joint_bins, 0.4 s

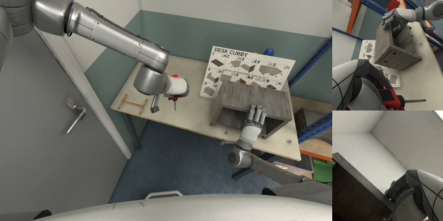R joints -1 44 -46 75 -103 -99 141, 479 -433 1000, 86 -50 11, -9 8 99, 28, tips 15 27 134, 25 71 136, 6 73 135, -11 74 132. L joints 99 29 -106 105 -144 32 -138, 556 -88 1050, 47 3 -88, -10 99 -2, 36, tips 14 -24 134, 24 -77 136, 6 -75 135, -11 -74 131. Torso joints 886. Base. Head -5 56. Camera 127 -9 1573, 55 -5 -83, -9 -100 0

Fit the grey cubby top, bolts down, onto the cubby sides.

104 135 121 176 132 138 99 34 128 131 128 128 124 128 128 124 128 128 124 128 128 128 128 127 128 127 128 50 128 128 128 128 128 128 128 128 128 128 128 128 128 128 128 128 128 128
